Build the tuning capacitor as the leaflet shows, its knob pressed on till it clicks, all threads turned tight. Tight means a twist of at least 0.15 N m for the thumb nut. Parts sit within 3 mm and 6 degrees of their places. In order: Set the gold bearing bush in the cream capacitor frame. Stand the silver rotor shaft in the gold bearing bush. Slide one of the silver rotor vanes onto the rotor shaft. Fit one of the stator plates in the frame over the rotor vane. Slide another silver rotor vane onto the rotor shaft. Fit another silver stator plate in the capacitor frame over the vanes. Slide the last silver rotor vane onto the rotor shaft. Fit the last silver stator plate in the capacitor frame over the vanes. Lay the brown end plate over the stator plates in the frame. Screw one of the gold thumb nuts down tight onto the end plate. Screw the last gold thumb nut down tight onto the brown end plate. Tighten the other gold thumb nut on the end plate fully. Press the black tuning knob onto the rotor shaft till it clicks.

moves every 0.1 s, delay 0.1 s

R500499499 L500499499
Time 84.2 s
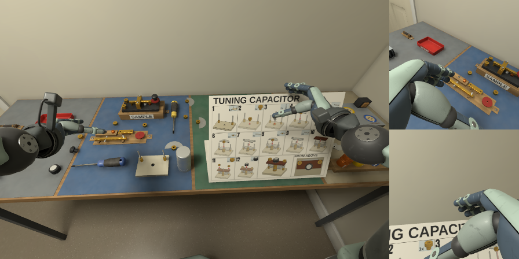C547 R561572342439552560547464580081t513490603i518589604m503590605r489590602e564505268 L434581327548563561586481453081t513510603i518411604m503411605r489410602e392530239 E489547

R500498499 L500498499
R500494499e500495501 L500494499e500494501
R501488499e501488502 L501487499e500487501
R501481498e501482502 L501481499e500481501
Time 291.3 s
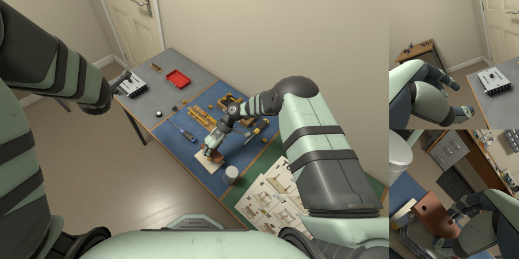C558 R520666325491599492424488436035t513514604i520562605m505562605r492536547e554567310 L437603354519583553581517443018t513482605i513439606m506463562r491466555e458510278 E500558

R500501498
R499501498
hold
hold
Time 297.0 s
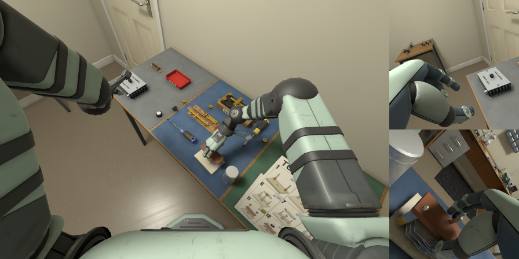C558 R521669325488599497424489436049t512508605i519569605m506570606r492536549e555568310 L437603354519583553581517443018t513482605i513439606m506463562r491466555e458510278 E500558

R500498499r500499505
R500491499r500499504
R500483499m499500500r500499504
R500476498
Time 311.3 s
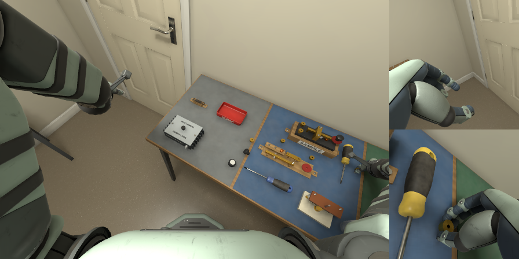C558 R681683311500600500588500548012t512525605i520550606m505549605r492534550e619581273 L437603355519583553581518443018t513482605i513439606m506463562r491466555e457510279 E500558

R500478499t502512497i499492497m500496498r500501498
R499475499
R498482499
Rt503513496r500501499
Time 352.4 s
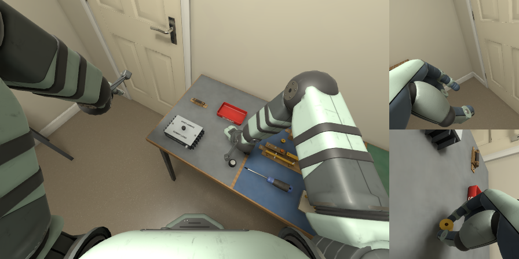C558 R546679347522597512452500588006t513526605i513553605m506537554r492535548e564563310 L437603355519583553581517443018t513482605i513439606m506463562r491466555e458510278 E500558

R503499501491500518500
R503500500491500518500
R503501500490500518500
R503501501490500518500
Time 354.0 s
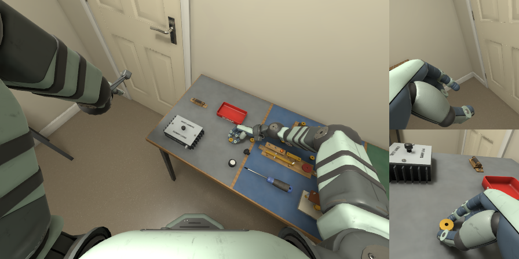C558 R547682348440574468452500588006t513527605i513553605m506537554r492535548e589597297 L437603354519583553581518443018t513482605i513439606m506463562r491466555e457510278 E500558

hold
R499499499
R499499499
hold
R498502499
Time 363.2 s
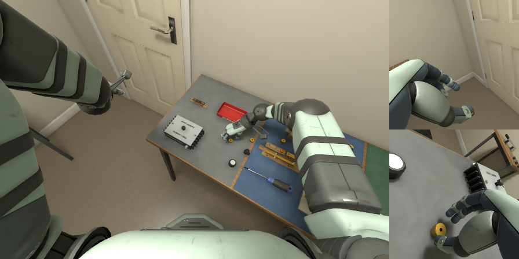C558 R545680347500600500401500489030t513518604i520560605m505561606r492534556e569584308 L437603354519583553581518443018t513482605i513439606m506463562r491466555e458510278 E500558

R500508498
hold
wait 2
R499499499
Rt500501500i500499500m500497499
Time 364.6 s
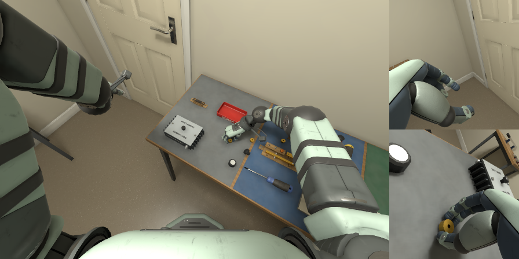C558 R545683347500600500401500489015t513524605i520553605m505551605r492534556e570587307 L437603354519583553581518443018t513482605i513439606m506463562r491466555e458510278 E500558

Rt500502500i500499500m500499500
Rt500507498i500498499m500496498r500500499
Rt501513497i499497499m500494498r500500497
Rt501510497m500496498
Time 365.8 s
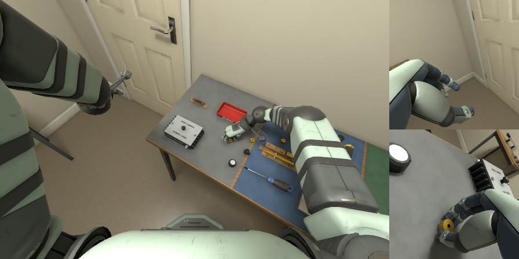C558 R545683347500600500401500489013t513526604i519552605m505550605r492534550e570587307 L437603354519583553581518443018t513482605i513439606m506463562r491466555e458510278 E500558

hold
Rt501511497m500494498r500501499
Rr500501499
Rt501512496
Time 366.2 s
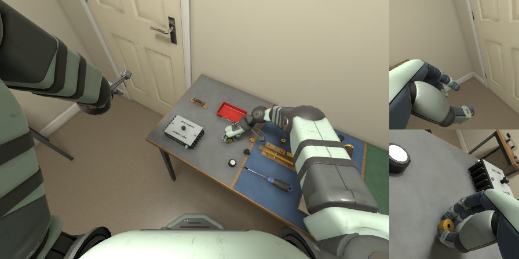C558 R545683347500600500401500489012t513526604i520551605m505550605r492535548e569587307 L437603354519583553581518443018t513482605i513439606m506463562r491466555e458510278 E500558

R500495498
R500489498t501513496
R499482499i498494498m499494497
R499476499
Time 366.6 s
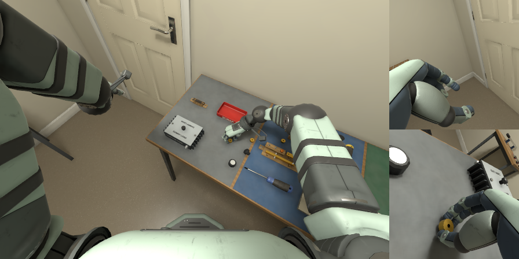C558 R545680347500600500401500489012t513526604i520552605m505550605r492536547e569582308 L437603354519583553581518443018t513482605i513439606m506463562r491466555e458510278 E500558

R499479498
R499488498
hold
hold
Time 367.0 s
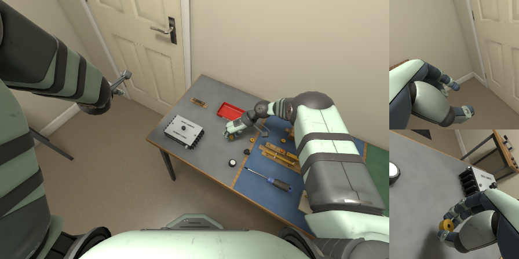C558 R545674347500600500401500489012t513526604i519552605m505550605r492536547e568577309 L437603354519583553581518443018t513482605i513439606m506463562r491466555e458510278 E500558

hold
hold
R510493489500499500500
R522487478500497500500
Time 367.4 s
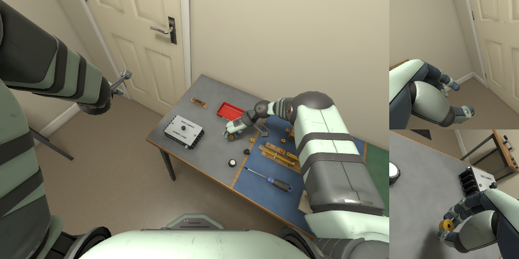C558 R545674347500600500401500489012t513526604i519552605m505550605r492536547e568575309 L437603354519583553581518443018t513482605i513439606m506463562r491466555e458510278 E500558

R532482470501496500500
R536480465501495500500
R538479463500494500500
R538480463499494501500
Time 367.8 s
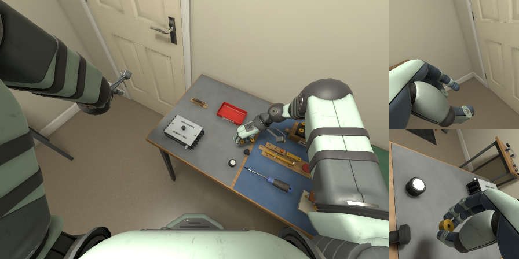C558 R558666335500600501401500483012t513526604i519552605m505550605r492536547e571563309 L437603354519583553581518443018t513482605i513439606m506463562r491466555e458510278 E500558

R538481463499495501500
R538482463500495500500
R539483462500495500500
R539485462500495500500e520488491
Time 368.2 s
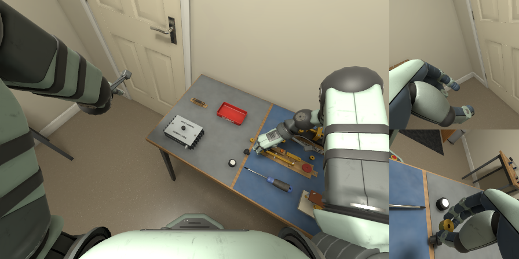C558 R574659320499600501403499475012t513526604i519552605m505550605r492536547e577556306 L437603354519583553581518443018t513482605i513439606m506463562r491466555e457510278 E500558

R540487462500495500500e525487488
R540488462500494500500e524490488
R540489461500494500500
R540491461500495500500e523497488
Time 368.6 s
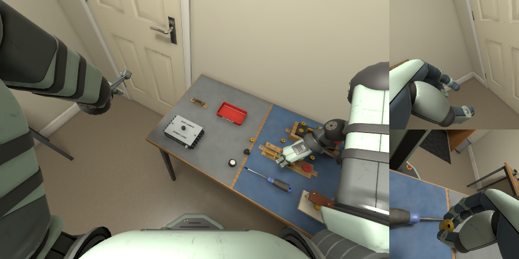C558 R591654304498600502405499468012t513526604i519552605m505550605r492536547e586552301 L437603355519583553581518443018t513482605i513439606m506463562r491466555e457510278 E500558

R540494461500495500500e527498485
R539498462499495500500e527503485
R536508465499495500500
R529517471500495500500
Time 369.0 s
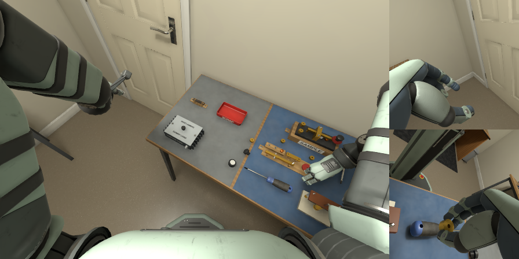C558 R608652289498600501408498461012t513526604i519552605m505550605r492536547e597554296 L437603355519583553581518443018t513482605i513439606m506463562r491466555e457510279 E500558

R517523483
R506523493
R500515499
R498505499t500513496i500493498
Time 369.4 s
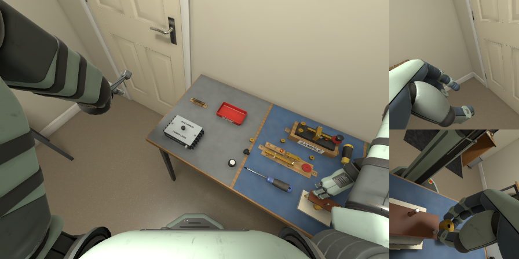C558 R614662283497600501409498458012t513526604i519552605m505550605r492536547e602562294 L437603355519583553581518443018t513482605i513439606m506463562r491466555e457510279 E500558

hold
hold
R498500500500498500500
R497501502500496500500
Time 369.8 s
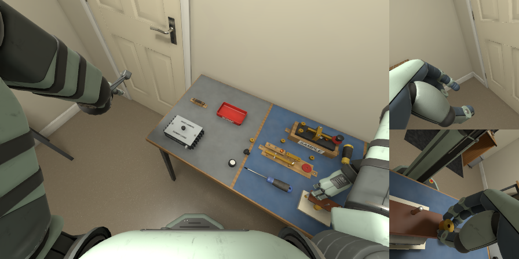C558 R614662283498600501409498458012t512526604i520551605m505550605r492536547e602563294 L437603355519583553581518443018t513482605i513439606m506463562r491466555e457510279 E500558

hold
R498500500
hold
R499499498500500501500
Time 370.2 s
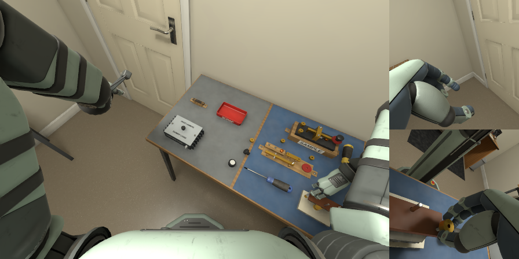C558 R614663284497600501411498455012t512526604i520551605m505550605r492536547e601563295 L437603355519583553581518443018t513482605i513439606m506463562r491466555e457510278 E500558

hold
hold
R499500500499499500500
R499501500
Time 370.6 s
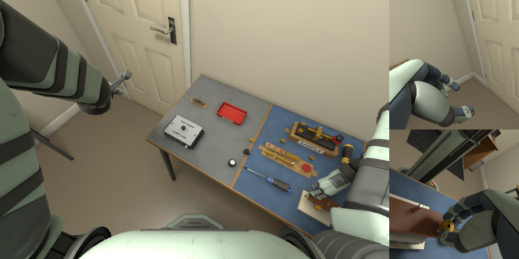C558 R614663283496600501411497455012t512526604i520551605m505550605r492536547e601564294 L437603355519583553581518443018t513482605i513439606m506463562r491466555e457510279 E500558

R499502500
R500502499
R500503499
R499503498
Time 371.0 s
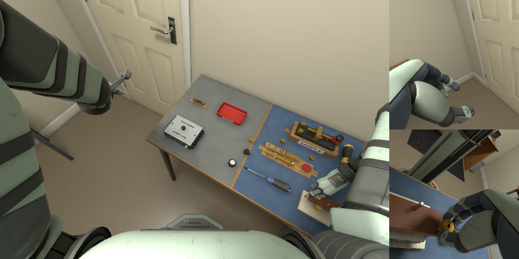C558 R614664284496600500411497454012t512526604i520551605m505550605r492536547e602565294 L437603355519583553581518443018t513482605i513439606m506463562r491466555e457510279 E500558

hold
hold
hold
R499500499
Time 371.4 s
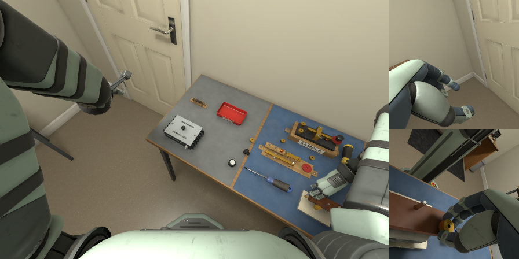C558 R614665284496600500411497454012t512526604i520551605m505550605r492536547e602565294 L437603355519583553581518443018t513482605i513439606m506463562r491466555e457510279 E500558

R499501499
R499502499
R499502499t502513497i498493498
hold
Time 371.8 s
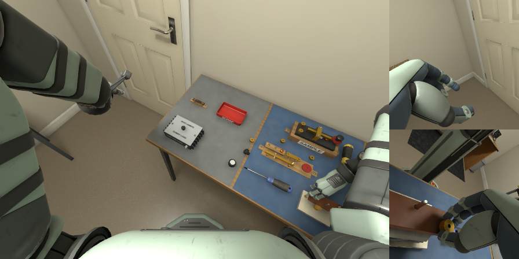C558 R614666284496600500411497454012t512526604i520551605m505550605r492536547e602566294 L437603355519583553581518443018t513482605i513439606m506463562r491466555e457510279 E500558

hold
hold
R499501499500508500500t503513496
R499500499500518500500
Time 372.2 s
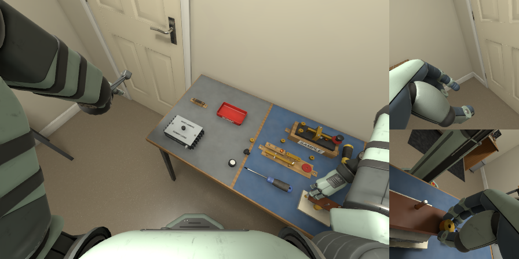C558 R614666284497600500410497457012t512526605i519551605m505550605r492536547e603566293 L437603355519583553581518443018t513482605i513439606m506463562r491466555e458510279 E500558

R500500499499533500500
R500500499499546500500
R500500499499553500500
R499500498499555500500
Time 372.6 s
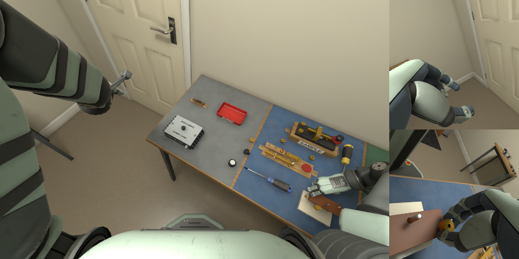C558 R614665284497600500401497514012t512526604i519551605m505550605r492536547e613561282 L437603355519583553581518443018t513482605i513439606m506463562r491466555e457510279 E500558

R499500499498554500500
R499500499498554500500
R499500499498555500500
R500500499499555500500
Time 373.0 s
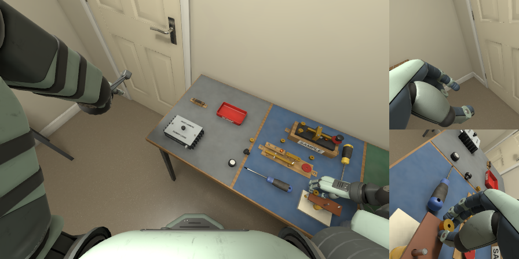C558 R614665284497600499438499579012t512526604i519551605m505550605r492536547e619556272 L437603355519583553581518443018t513482605i513439606m506463562r491466555e457510279 E500558

R500500499499555500500
R500500499499554500500
R500500499499554500500
R499501499499553500500
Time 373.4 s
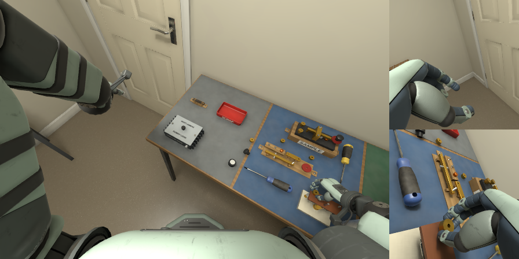C558 R614666284497600500511500599012t513526604i519551605m505549604r492536547e621554267 L437603355519583553581518443018t513482605i513439606m506463562r491466555e457510279 E500558

R499500499499546500500m501496499
R499500499499539500500
R499501499498534500500
R499501499499530500500
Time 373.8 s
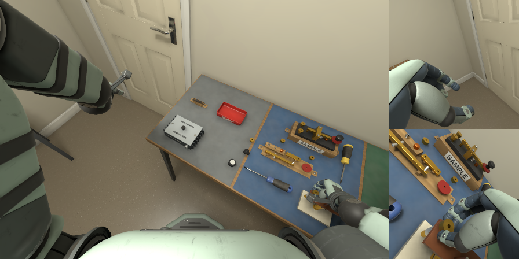C558 R614666284496600500564503577012t512526604i519551605m506550605r492536547e619552270 L437603355519583553581518443018t513482605i513439606m506463562r491466555e457510279 E500558

R499501499499525500500
R499501499499522500500
R499500499499521500500
R499500499499521500500
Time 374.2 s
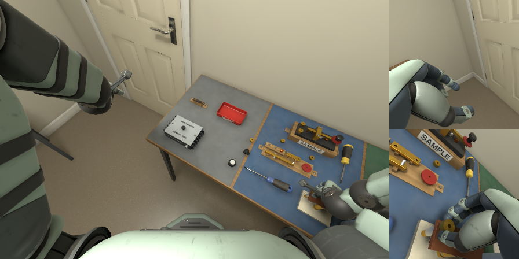C558 R614666284497600500586503552012t512526604i519551605m506550605r492536547e614550277 L437603355519583553581518443018t513482605i513439606m506463562r491466555e457510279 E500558

R499501499499524500500e489513522
R500500500499529500500e486516523
R500500500499532500500
R500500500499535500500
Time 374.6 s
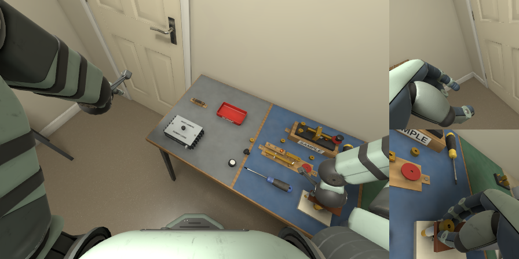C558 R614665284496600500599504516012t512526604i519551605m506550605r492536547e610554285 L437603355519583553581518443018t513482605i513439606m506463562r491466555e457510279 E500558

R500500500499544500500t504514495
R500500500498551500500
R499500499498554500500
R499500499498555500500e505506497
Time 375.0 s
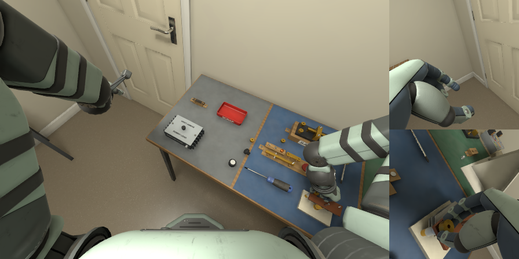C558 R614665284497600500587503452012t512525604i519551605m506550605r492536547e606555289 L437603355519583553581518443018t513482605i513439606m506463562r491466555e458510279 E500558

R499501499498555500500
R499500499498547501500
R500500499499527501500
R500500499
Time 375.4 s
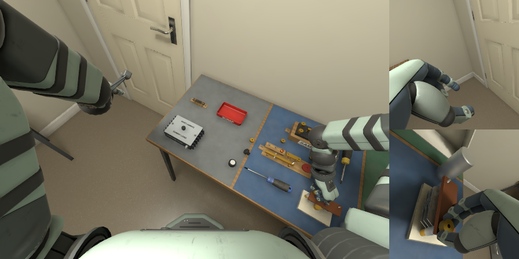C558 R614666284497600500544501410012t512525604i519551605m506550605r492536547e609558286 L437603355519583553581518443018t513482605i513439606m506463562r491466555e457510279 E500558

hold
hold
R500498499t502509498i499496499m500497499
R500496499500499500500t500501500i500499500m500499500
R500495499500497500500t500499500i500501500m500501500
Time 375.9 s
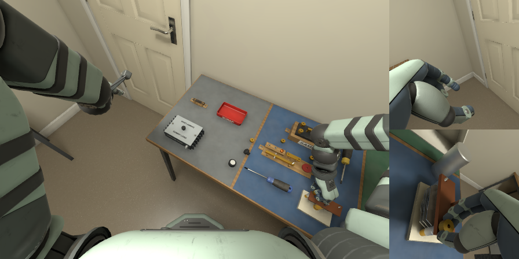C558 R614665284497600500543501410013t513525604i519551605m506550605r492536547e610557285 L437603355519583553581518443018t513482605i513439606m506463562r491466555e458510279 E500558

R499495499500491500500
R499496499501473500500t500500499i500501500m500501500
R499498499502455500500i500501500m500501500e491493507
R499498499502445499500t500496500i500504500m500504500
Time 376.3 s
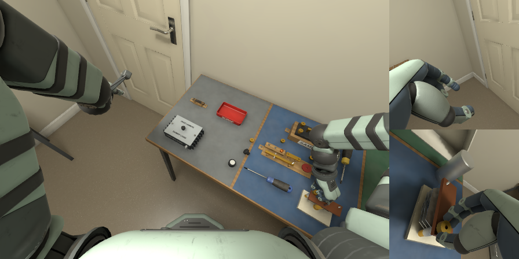C558 R614664284496600500558502419016t512523604i519552605m506551605r492536547e608556286 L437603355519583553581518443018t513482605i513439606m506463562r491466555e457510279 E500558

R499499499502443499500t500494500i500506500m500509499r500499503
R499499500502443500500m500508500r500498505e504499496
R499499500502445500500t500498500m500505500r500498506
R500499500502458500500t500501500r500499505e512496485
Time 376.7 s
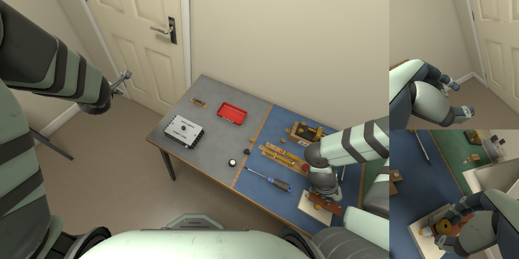C558 R614664283496600499600504495028t512518604i519558605m506559605r492534551e609554285 L437603355519583553581517443018t513482605i513439606m506463562r491466555e458510279 E500558

R500500499502469500500i500501500e507492488
R499499500501476500500r500500502e504489490
R499499500501478499500e506489488
R499499500501478500500
